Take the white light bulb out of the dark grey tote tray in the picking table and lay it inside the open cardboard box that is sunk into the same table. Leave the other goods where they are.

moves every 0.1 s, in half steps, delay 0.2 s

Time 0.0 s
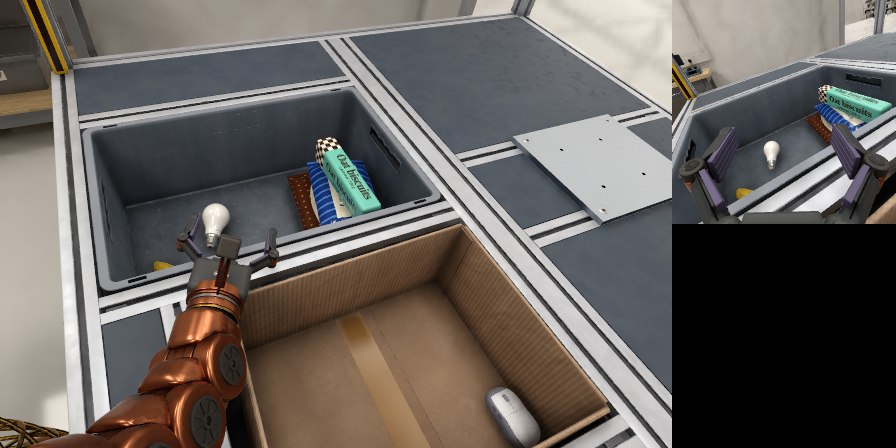C549 R473618352500507600598519499096e451573251

hold
R493502508497500499500
R482504521492500498500
R466506542482500496500
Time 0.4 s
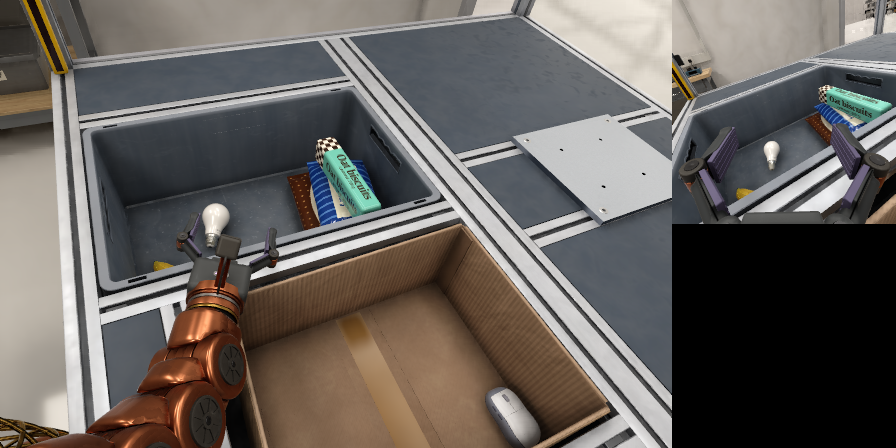C549 R472619352500508600598518498096e451573251

R452508558475500496500
R447510569468500495500
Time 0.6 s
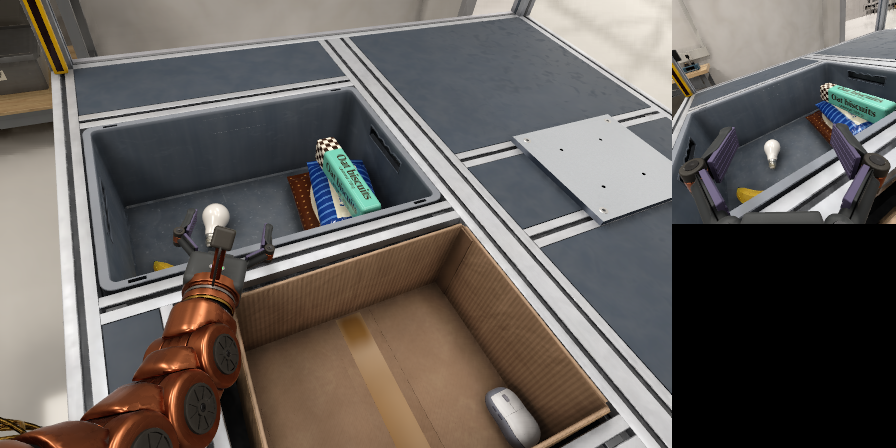C549 R469619356500513599599517497096e449571254

R448516568462502494500
R454520565461502492500
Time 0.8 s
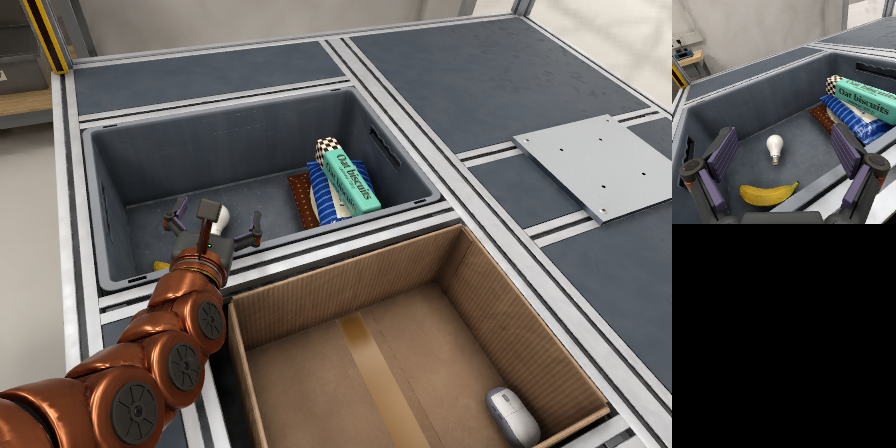C549 R463621364500524597599515496096e446566260

R456524561461502492500
R460528559462502494500
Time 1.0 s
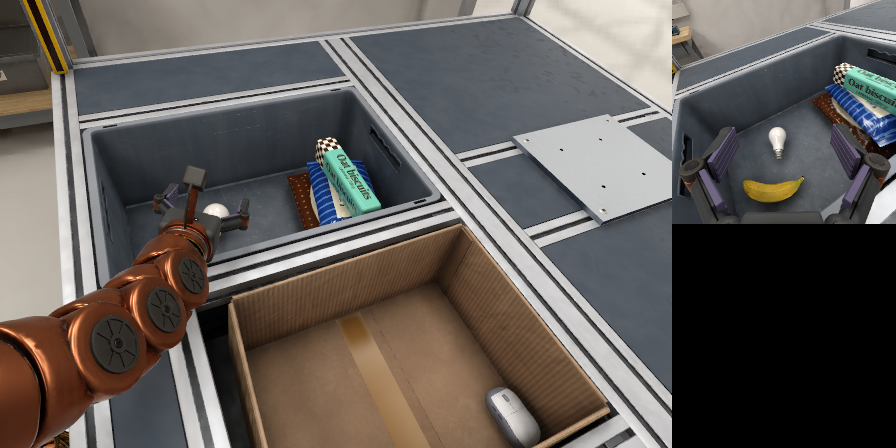C549 R459622369502534594599512494096e444563264

R462530555464502493500
R467534555464502493500
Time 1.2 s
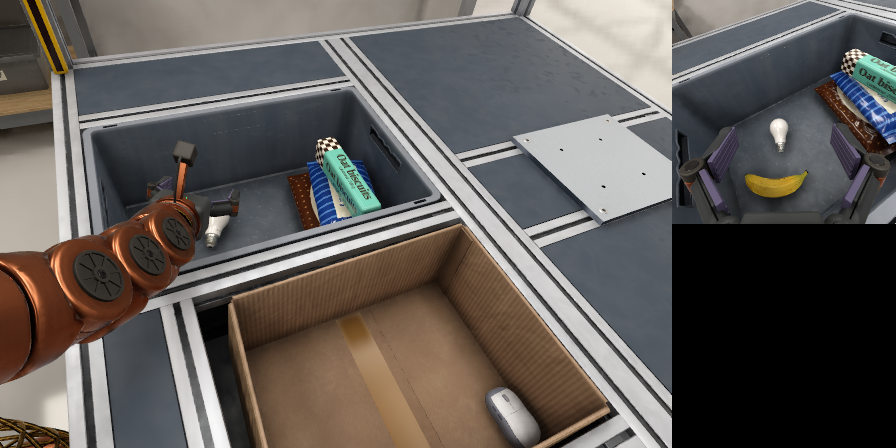C549 R453626377503550587599508492096e439555279

R472540552463502491500
R475542550466502492500e432460641
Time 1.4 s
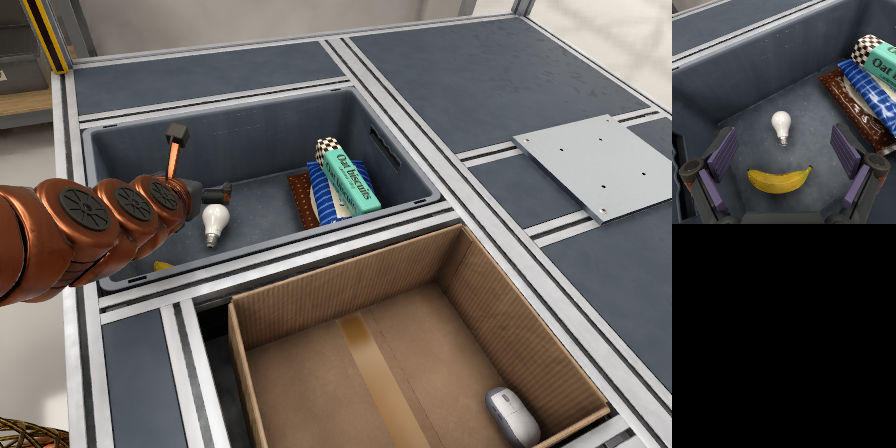C549 R450630383504560580600504491096e434549292

R479542544468502492500e432478629
R483542539469502494500e431492623
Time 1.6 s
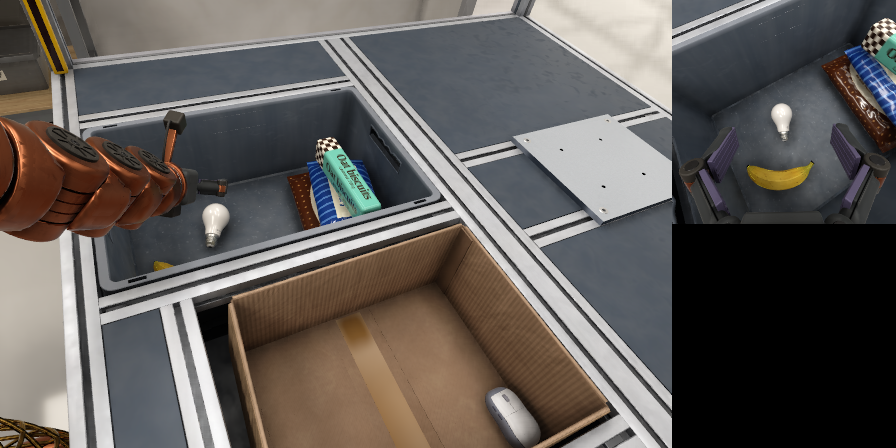C549 R447634389506570571600500491096e427544308

R489544538471502493500e431506618
R491550537471500493500e434522612
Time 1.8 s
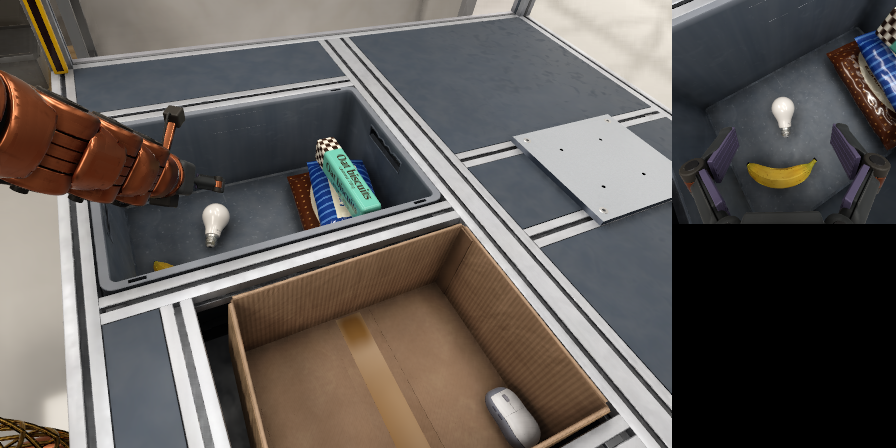C549 R445639393508578562600497491096e420543321

R491562537469500494500e441540608
R496572539468502492500e448556604
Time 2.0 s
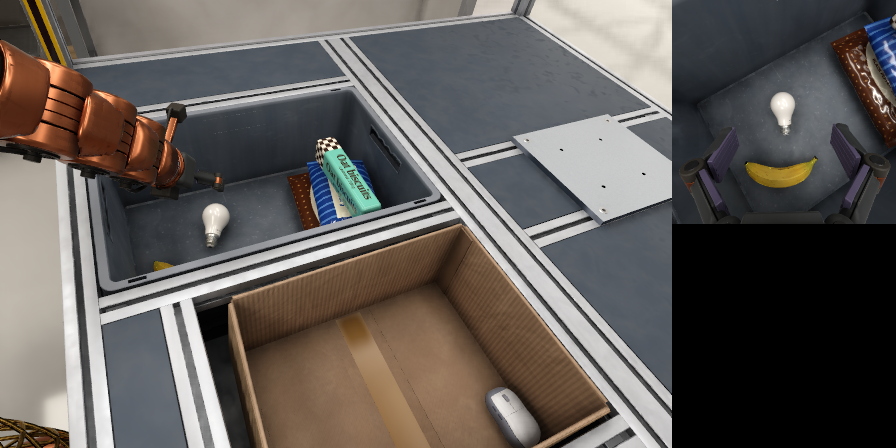C549 R444644397510584553599494492096e412545334

R501578534468502492500e460570593
R505578529471500493500
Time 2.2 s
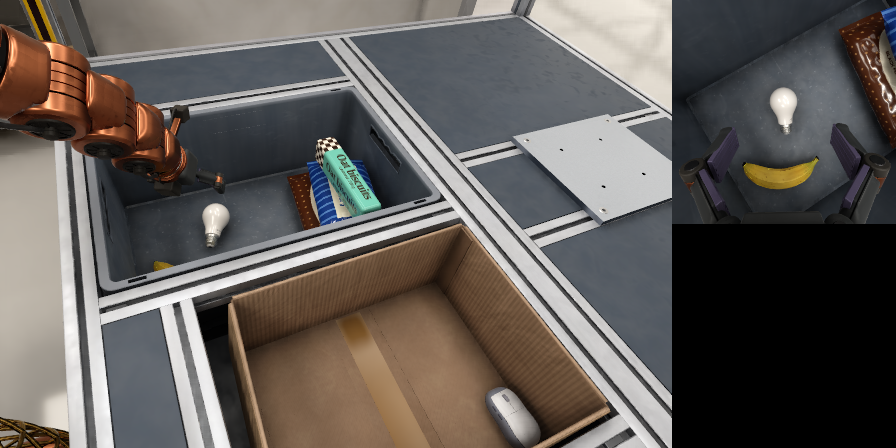C549 R443649400512588545599491492096e409548339

R504566523482500496500
R504552516492500498500
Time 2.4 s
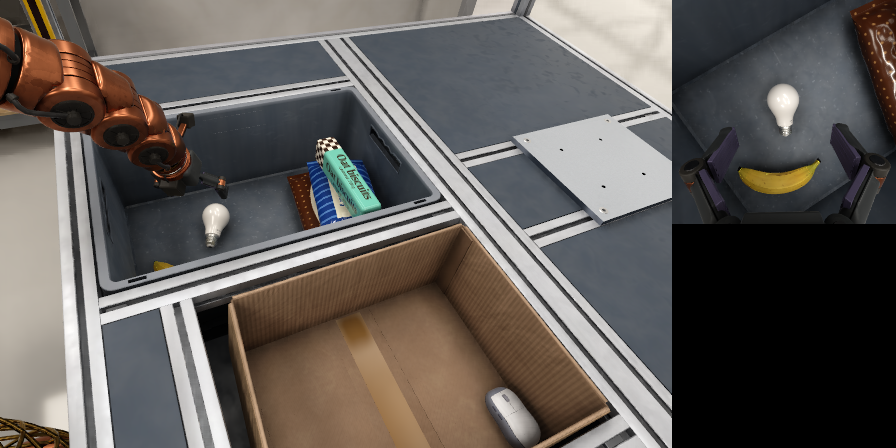C549 R444660405515594532599486493096e402560354

R503532505497500499500
hold
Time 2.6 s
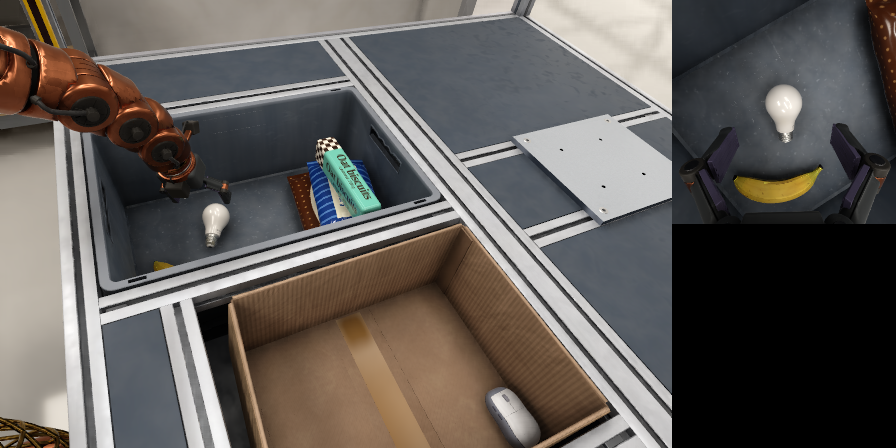C549 R444665407516595528599485494096e402565357

R500502500501500502500
hold
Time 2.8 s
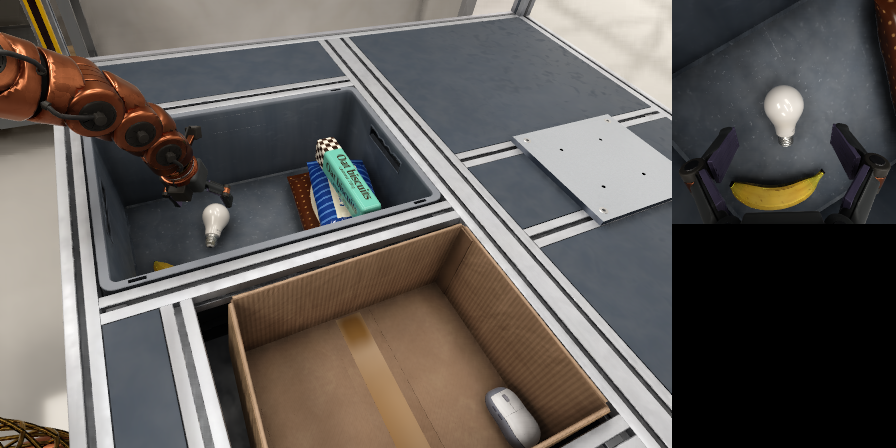C549 R444667407516595528599485494096e403567358

R500502500500500500488
R502510503
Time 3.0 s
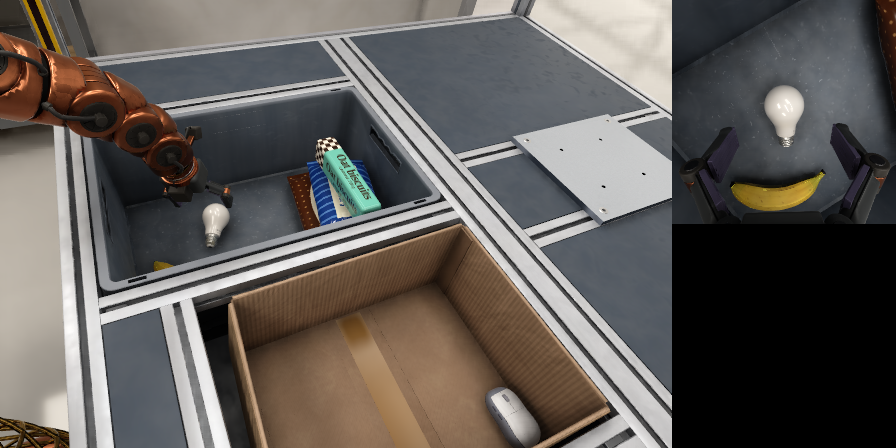C549 R444667407516595528599485494096e403567357

R506524510
R509540516
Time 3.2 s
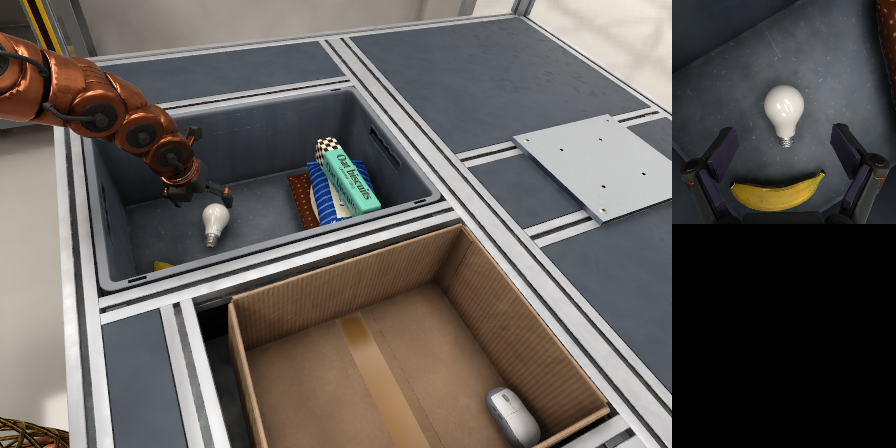C549 R444668407516595528599485494093e404567358

R510550517
R511552517
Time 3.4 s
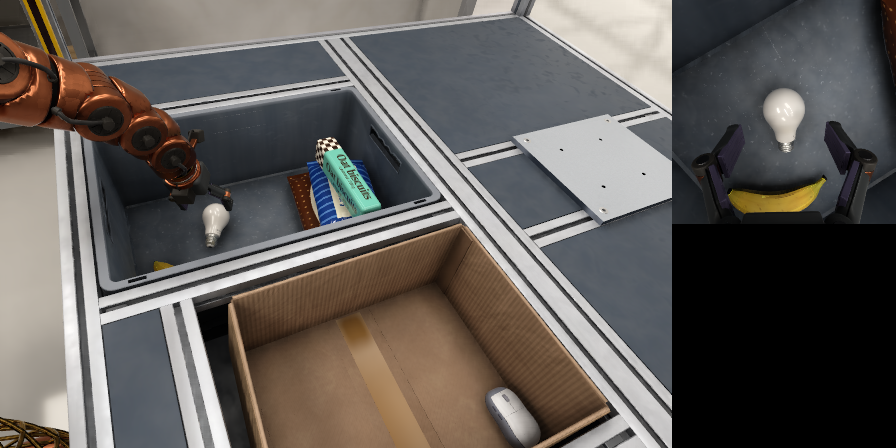C549 R445672409516595527599485494084e405571359

R509550516
R508540514
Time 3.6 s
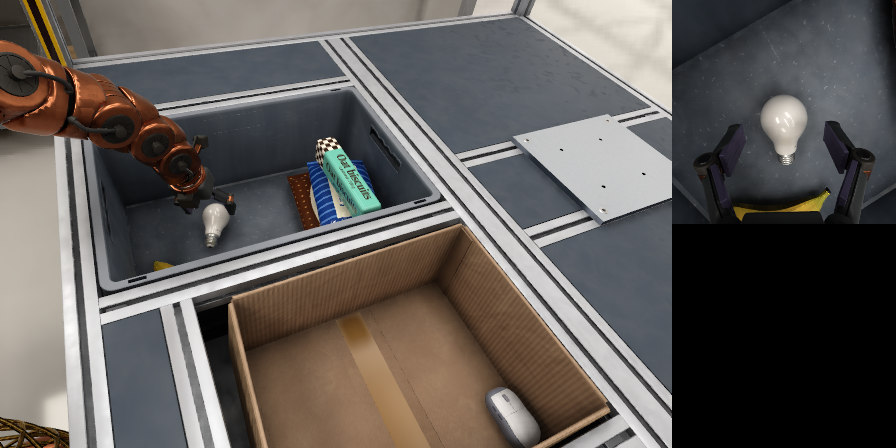C549 R446677410516595527599485494084e407574360

R507530508
R504518503
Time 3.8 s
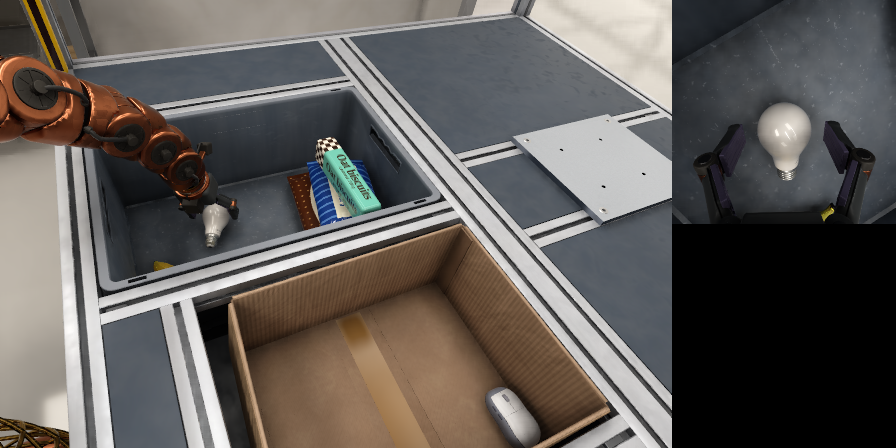C549 R447682413516595527599485494084e410580362

hold
R500500500
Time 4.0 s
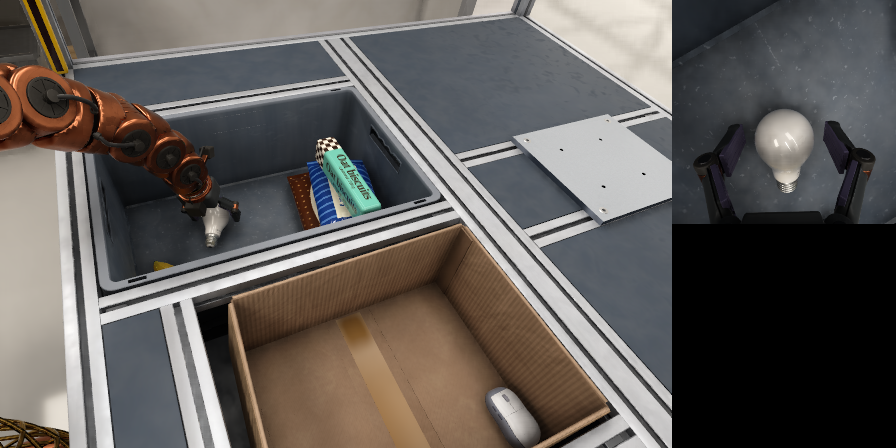C549 R447685413516595527599485494084e411582362

hold
R500500500500500500471
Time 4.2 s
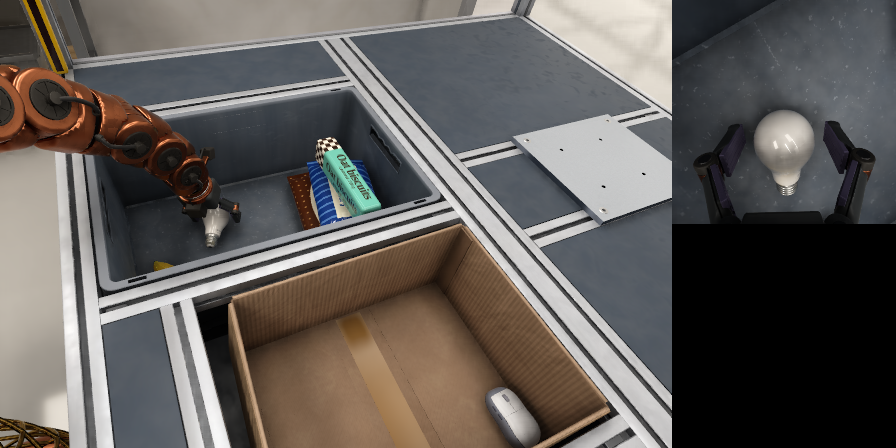C549 R447685413516595528599485494084e411582362

hold
hold
hold
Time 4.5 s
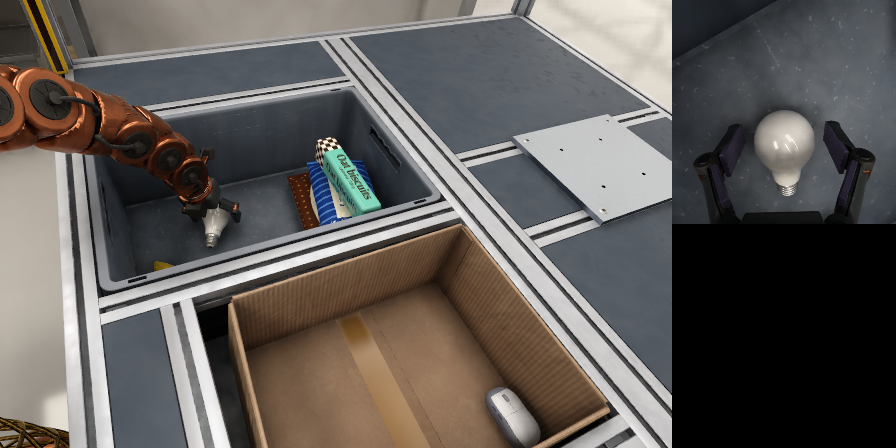C549 R447685413516595528599485494080e411582362

hold
hold
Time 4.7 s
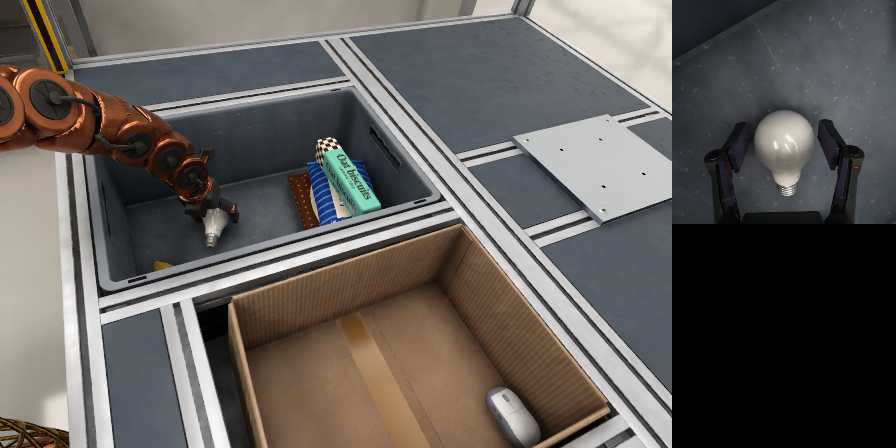C549 R447685413516595528599485494065e411582362

hold
hold
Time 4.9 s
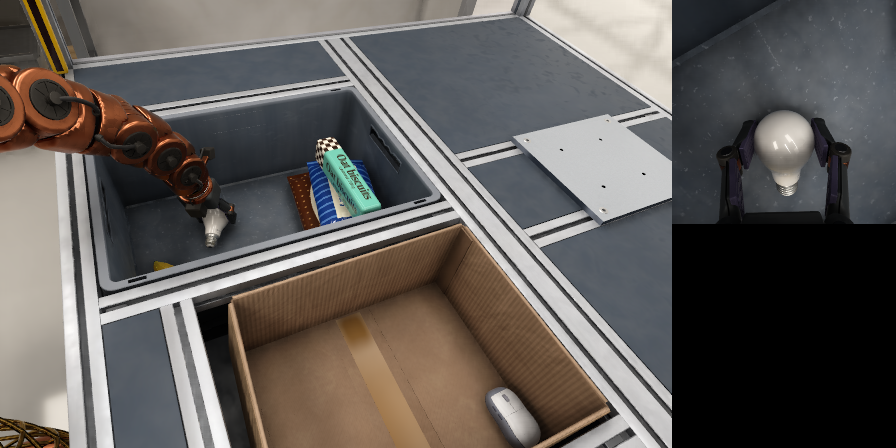C549 R447685413516595528599485494058e411582362

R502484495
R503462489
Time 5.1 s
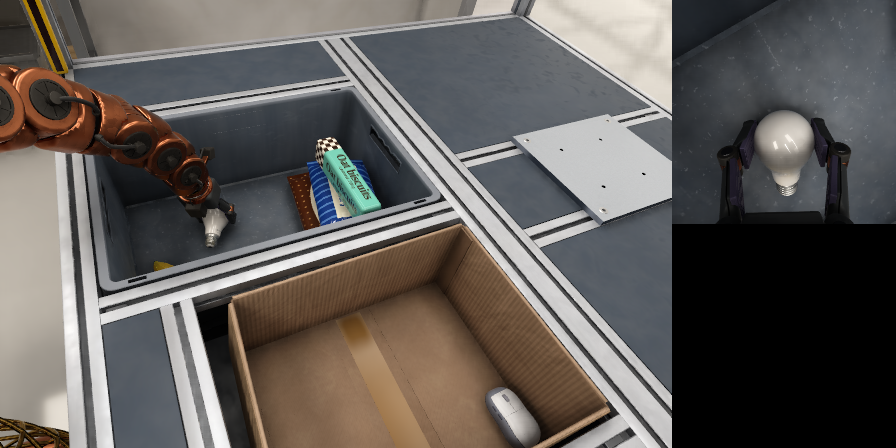C549 R447685413516595528599485494058e411582362

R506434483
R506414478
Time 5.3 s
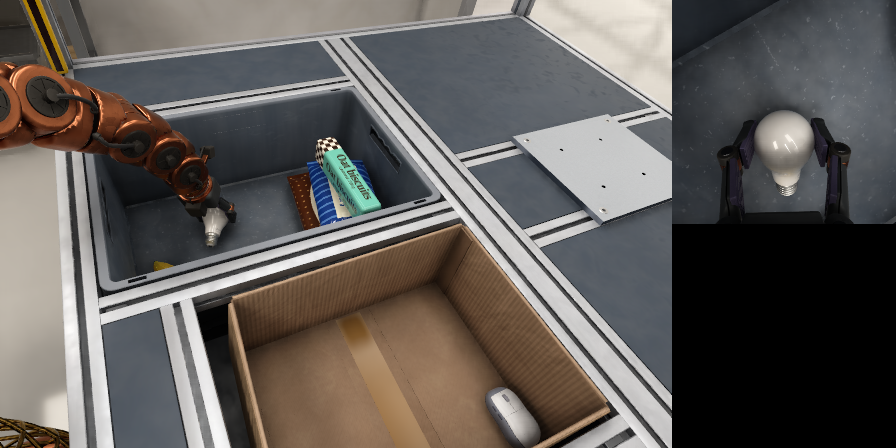C549 R448682412516595528599485494058e411581362

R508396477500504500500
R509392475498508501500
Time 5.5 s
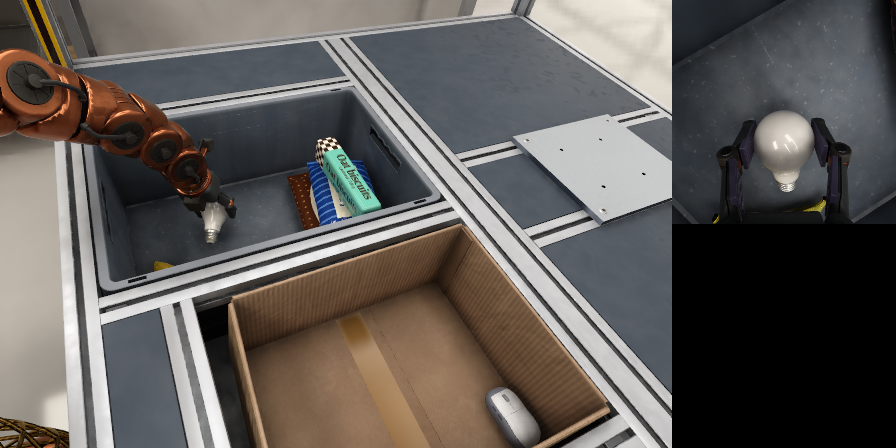C549 R449672410516594529599485494060e409571359

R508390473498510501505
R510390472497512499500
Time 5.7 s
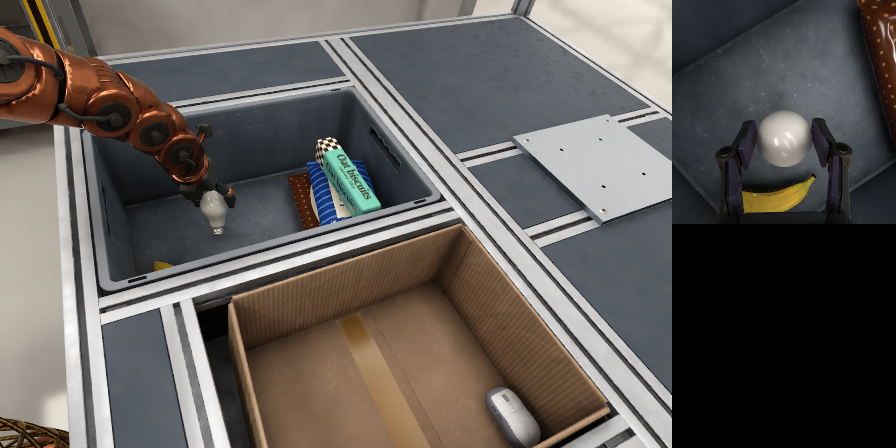C549 R449660407517594529598485491060e406563355

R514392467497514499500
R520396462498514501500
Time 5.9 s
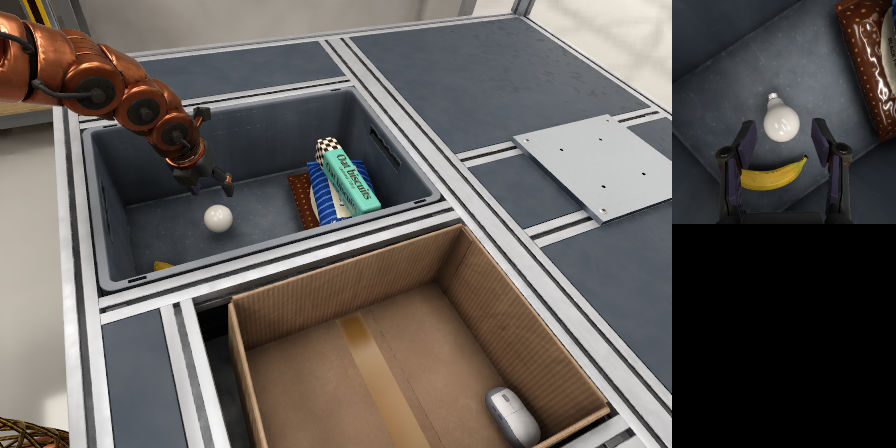C549 R450648404518594528598485487060e403555351

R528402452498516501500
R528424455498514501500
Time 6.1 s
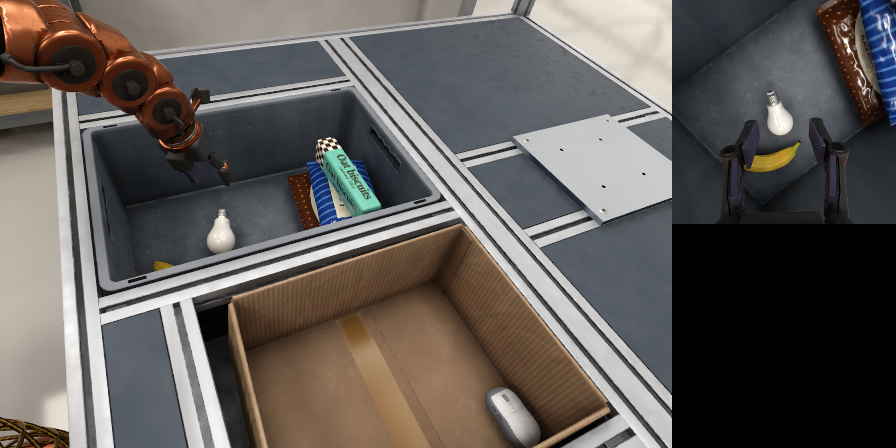C549 R452637400520594527597485482055e401548347

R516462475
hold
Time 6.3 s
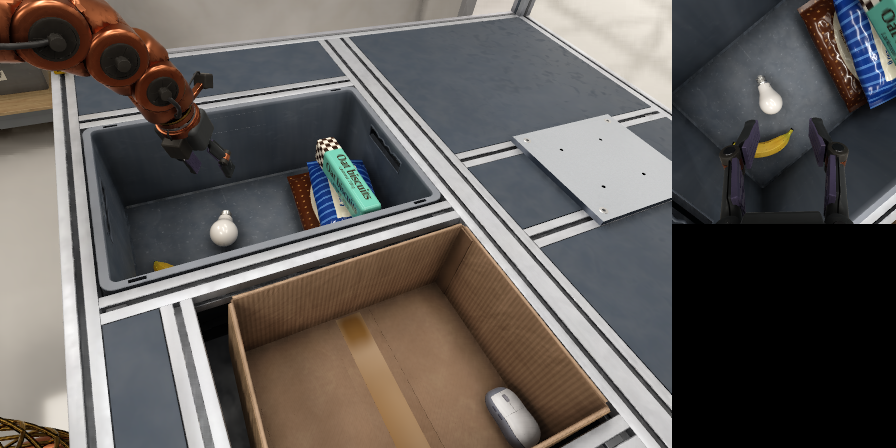C549 R455630396521594526596485477055e401545345

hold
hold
